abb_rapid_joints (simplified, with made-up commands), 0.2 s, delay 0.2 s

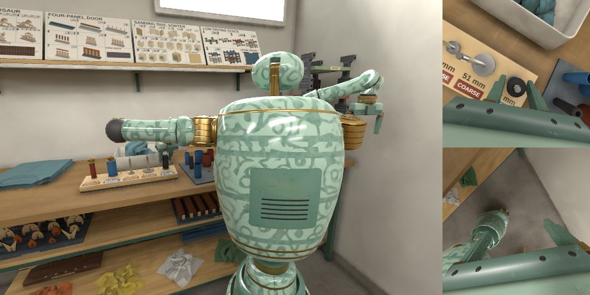R joints 111 -20 63 124 10 140 15, 319 -419 267, 0 0 -100, 0 -100 0, 110. L joints 86 93 -80 120 -143 92 46, 436 510 89, 29 29 -91, 68 -73 -1, 43. Torso joints 248. Base. Camera -638 124 445, 96 7 -26, 7 -100 -1
T_ROB_R: MoveAbsJ [111.1,-20.1,62.8,124.3,10.1,140.4,15.1], v10, fine, tool0;
T_ROB_R: g_MoveTo 110.0;
T_ROB_L: MoveAbsJ [86.2,93.0,-80.4,119.8,-143.3,92.4,46.1], v10, fine, tool0;
T_ROB_L: g_MoveTo 43.2;
Set_torso [248.1];
Set_base [0.0,0.0,0.0];

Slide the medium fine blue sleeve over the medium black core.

T_ROB_L: MoveAbsJ [90.0,93.0,-72.9,119.9,-142.6,104.6,36.8], v300, fine, tool0;
Set_base [-0.1,-0.1,0.0];
